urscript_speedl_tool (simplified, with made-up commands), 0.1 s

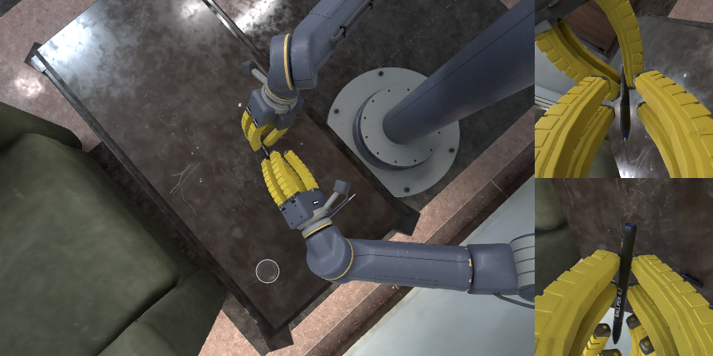R -26 770 156, -28 89 -37, 84 41 36, 7. L 14 744 113, -46 21 86, 65 74 17, 20. Camera 982, -1 100 9, 100 1 0

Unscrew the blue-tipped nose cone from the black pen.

right: speedl(in_tool([0.000, 0.000, 0.000, 0.00, 0.00, 0.00]), a=5)
right: rq_move(252)
left: speedl(in_tool([-0.002, -0.003, 0.003, 0.00, -0.01, 0.03]), a=5)
left: rq_move(240)
